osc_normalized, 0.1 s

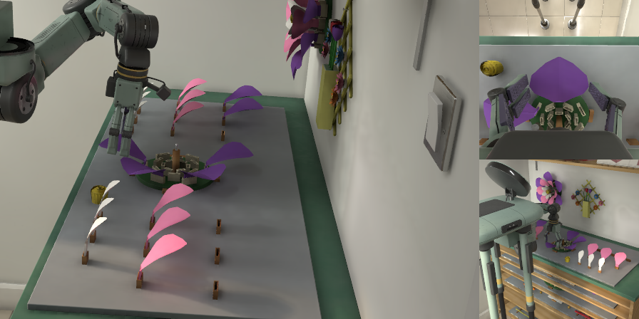R 474 4 83, -12 0 -99, 0 100 0, 103. Base. Camera 668 -1512 695, 4 92 -39, 100 -1 8

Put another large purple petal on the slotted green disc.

[-0.001, 0.000, 0.030, 0.000, 0.000, 0.000, -0.72, 0.000, 0.000, 0.000]
